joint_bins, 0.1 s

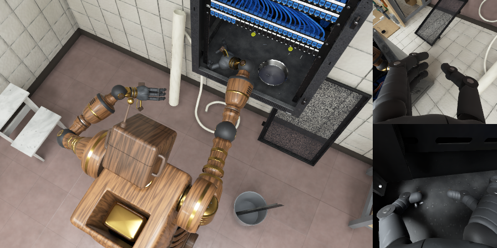R joints 74 -10 26 54 -75 11, 804 83 1254, 21 85 -47, 98 -16 15, 46, tips 0 -33 129, 23 102 129, 0 31 130, -23 100 131. L joints -4 52 122 -100 48 110, 539 247 1148, 61 -64 -47, 25 71 -66, 26, tips 0 22 145, 23 -21 147, 0 -21 147, -23 -21 147. Torso joints 893. Camera -117 -316 2676, 34 22 -92, 48 -88 -3

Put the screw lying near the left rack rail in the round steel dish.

128 128 129 124 126 132 94 128 128 128 128 128 128 128 128 128 128 128 128 128 128 128 128 128 128 53 128 128 128 128 128 128 128 128 128 128 128 128 128
